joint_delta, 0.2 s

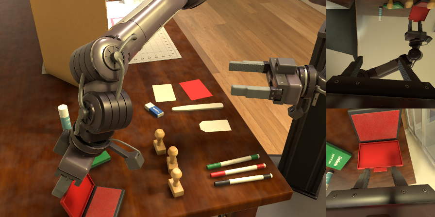R joints 66 20 -55 26 -55 -56 137, 692 -383 78, 18 -45 -87, 93 38 0, 50. L joints -2 19 -49 112 -14 -3 11, 373 -175 208, 42 -91 0, 91 42 0, 86. Torso joints 735. Camera 969 5 583, -68 -41 -60, -52 86 0

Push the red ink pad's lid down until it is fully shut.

R486504527549441475557500 L500500500499500501500500
